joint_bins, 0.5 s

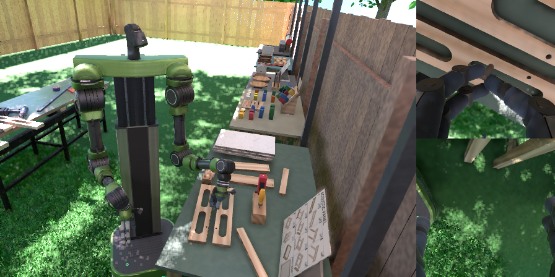R joints -15 -6 106 21 -115 33, 424 -92 806, 33 9 -94, 92 -27 30, 126, tips 0 -75 146, 12 74 147, -12 74 147. L joints 30 -3 115 26 -94 155, 405 339 880, -23 -21 -95, 97 -13 -20, 0, tips 0 7 144, 12 -9 147, -12 -2 144. Torso joints 648. Base. Camera 1468 -78 1867, -84 29 -46, 30 95 6

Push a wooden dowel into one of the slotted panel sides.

128 128 128 128 128 128 255 128 128 128 128 128 128 128 128 128 92 138 101 110 148 123 0 128 128 128 128 128 128 128 128 128 128 128 128 128
